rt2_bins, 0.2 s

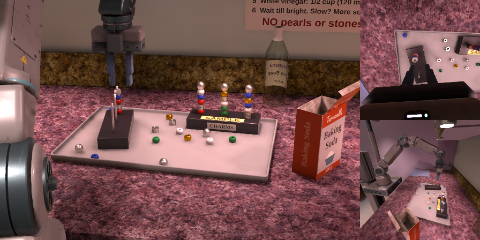R 656 8 122, 0 0 -100, 3 -100 0, 27. Base. Camera -440 -298 494, 91 14 -39, 15 -99 -1

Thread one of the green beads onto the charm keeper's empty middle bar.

0 106 102 122 128 128 127 191 128 128 128
